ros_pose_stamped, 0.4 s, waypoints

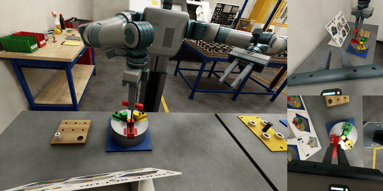R 724 -95 230, 0 0 -100, -99 12 0, 17. L 659 247 352, 61 -57 -54, -68 -73 0, 32. Base. Camera 1147 -49 567, -83 -2 -56, -10 99 12
right_pose: {position: {x: 0.7238, y: -0.0950, z: 0.2297}, orientation: {x: 0.662, y: -0.750, z: -0.003, w: 0.000}}
right_gripper: {position: 0.0172}
left_pose: {position: {x: 0.6587, y: 0.2471, z: 0.3521}, orientation: {x: 0.816, y: -0.324, z: 0.445, w: 0.174}}
left_gripper: {position: 0.0325}
base: {forward: 0.0000, left: 0.0000, turn_left: 0.000}

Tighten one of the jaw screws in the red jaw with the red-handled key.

right_pose: {position: {x: 0.7231, y: -0.0950, z: 0.2342}, orientation: {x: 0.919, y: -0.394, z: 0.000, w: -0.004}}
right_gripper: {position: 0.0000}
left_pose: {position: {x: 0.6580, y: 0.2473, z: 0.3525}, orientation: {x: 0.816, y: -0.325, z: 0.446, w: 0.174}}
